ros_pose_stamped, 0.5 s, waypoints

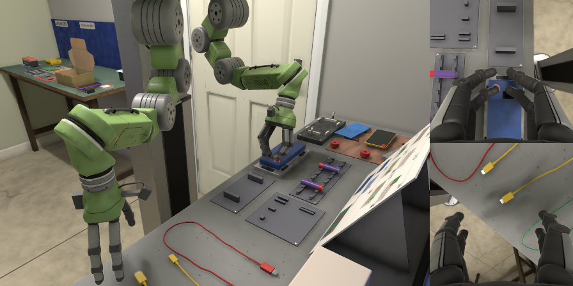R 218 -570 83, 3 2 -100, 58 -82 0, 126, tips 18 -74 147, 18 74 147, -18 74 147, -18 -74 147. L 349 -34 70, -6 -44 -89, -98 19 -3, 16, tips 19 16 147, 18 -16 147, -18 -12 144, -18 16 146. Base. Camera 638 -876 537, -46 77 -44, 87 50 -3
right_pose: {position: {x: 0.2182, y: -0.5700, z: 0.0825}, orientation: {x: -0.953, y: -0.303, z: -0.019, w: 0.003}}
right_gripper: {position: 0.1261}
right_thumb: {thumb_x: 0.0184, thumb_y: -0.0738, thumb_z: 0.1467}
right_index: {index_x: 0.0184, index_y: 0.0736, index_z: 0.1467}
right_middle: {middle_x: -0.0184, middle_y: 0.0737, middle_z: 0.1467}
right_ring: {ring_x: -0.0184, ring_y: -0.0737, ring_z: 0.1467}
left_pose: {position: {x: 0.3494, y: -0.0337, z: 0.0701}, orientation: {x: 0.618, y: -0.752, z: 0.158, w: 0.167}}
left_gripper: {position: 0.0161}
left_thumb: {thumb_x: 0.0188, thumb_y: 0.0157, thumb_z: 0.1469}
left_index: {index_x: 0.0184, index_y: -0.0163, index_z: 0.1467}
left_middle: {middle_x: -0.0184, middle_y: -0.0117, middle_z: 0.1444}
left_ring: {ring_x: -0.0184, ring_y: 0.0159, ring_z: 0.1461}
base: {forward: 0.0000, left: 0.0000, turn_left: 0.000}

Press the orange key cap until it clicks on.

right_pose: {position: {x: 0.2196, y: -0.5700, z: 0.0826}, orientation: {x: -0.953, y: -0.303, z: -0.018, w: 0.003}}
left_pose: {position: {x: 0.3448, y: -0.0313, z: 0.0855}, orientation: {x: 0.621, y: -0.750, z: 0.147, w: 0.176}}
left_gripper: {position: 0.0606}
left_thumb: {thumb_x: 0.0188, thumb_y: 0.0410, thumb_z: 0.1470}
left_index: {index_x: 0.0184, index_y: -0.0412, index_z: 0.1468}
left_middle: {middle_x: -0.0184, middle_y: -0.0693, middle_z: 0.1439}
left_ring: {ring_x: -0.0184, ring_y: 0.0412, ring_z: 0.1471}
